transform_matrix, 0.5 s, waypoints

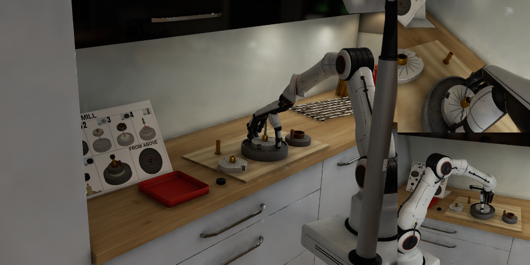R 738 -62 70, -1 -1 -100, 91 42 -1, 108, tips 22 4 178, 30 133 179, 6 134 178, -18 131 173, -39 132 153. Base. Camera -901 1116 783, 84 -44 -32, -46 -89 0
matrix: -0.418 0.909 -0.005 0.738 0.909 0.418 -0.005 -0.062 -0.003 -0.007 -1.000 0.070; gripper: 0.108; thumb: 0.022 0.004 0.178; index: 0.030 0.133 0.179; middle: 0.006 0.134 0.178; ring: -0.018 0.131 0.173; little: -0.039 0.132 0.153
base: 0.000 0.000 0.000

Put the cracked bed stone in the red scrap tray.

matrix: -0.418 0.908 -0.005 0.739 0.908 0.418 0.002 -0.061 0.004 -0.004 -1.000 0.122; gripper: 0.092; thumb: 0.023 0.043 0.175; index: 0.029 0.109 0.179; middle: 0.006 0.121 0.177; ring: -0.018 0.129 0.173; little: -0.039 0.131 0.154
